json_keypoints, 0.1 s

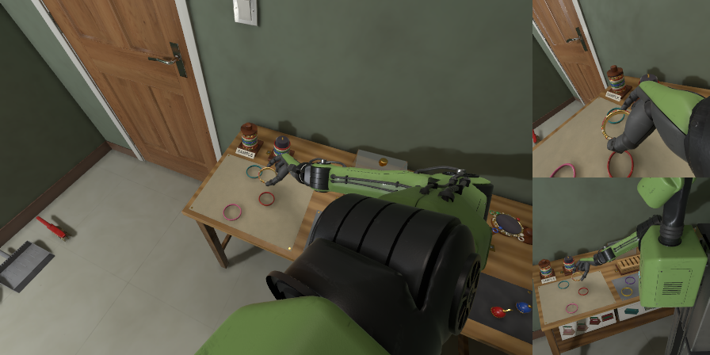R 428 -413 100, 52 46 -72, 66 -75 0, 42, tips 15 7 125, 15 85 125, 7 43 67, -10 41 60. Base. Head -46 54. Camera 101 -54 735, 41 -43 -80, -72 -69 0
{"arm": {"points": [365.5, -468.4, 185.4, 408.0, -389.7, 99.6, 448.8, -436.4, 99.4], "thumb": [15.0, 7.1, 124.7], "index": [14.9, 84.7, 125.4], "middle": [6.6, 43.5, 67.1], "ring": [-10.2, 41.5, 59.6]}, "base": [0.0, 0.0, 0.000], "head": [-0.809, 0.934]}

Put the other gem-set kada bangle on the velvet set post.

{"arm": {"points": [378.4, -502.6, 199.0, 435.3, -435.6, 114.0, 461.5, -474.7, 113.8], "thumb": [15.3, 12.0, 124.7], "index": [15.3, 79.2, 125.4], "middle": [6.6, 43.5, 67.5], "ring": [-10.2, 41.5, 59.5]}, "head": [-0.807, 0.934]}
